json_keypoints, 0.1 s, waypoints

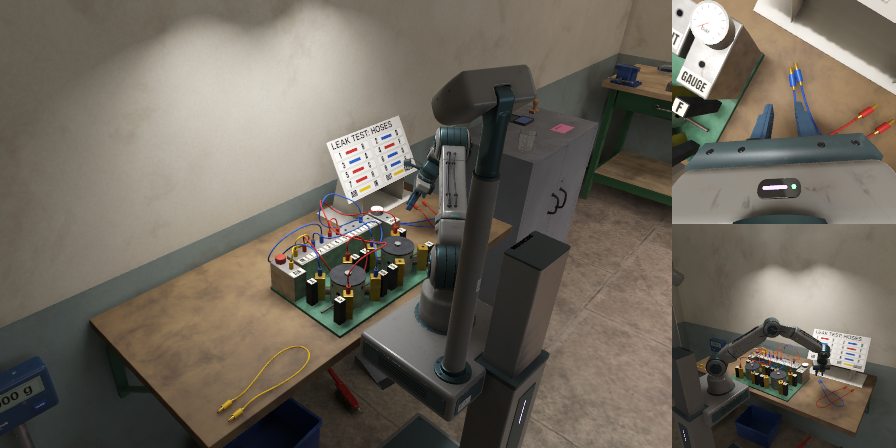R 540 -419 110, 30 26 -92, 61 -79 -2, 30. Base. Camera -557 998 1094, 62 -59 -52, -68 -73 1
{"arm": {"points": [504.3, -450.2, 220.3, 525.1, -399.6, 110.6, 555.4, -439.1, 109.4]}, "base": [0.0, 0.0, 0.000]}

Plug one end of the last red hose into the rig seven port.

{"arm": {"points": [510.4, -466.2, 175.4, 534.0, -416.3, 66.0, 564.6, -455.7, 66.0]}, "base": [0.2, 0.0, -0.001]}
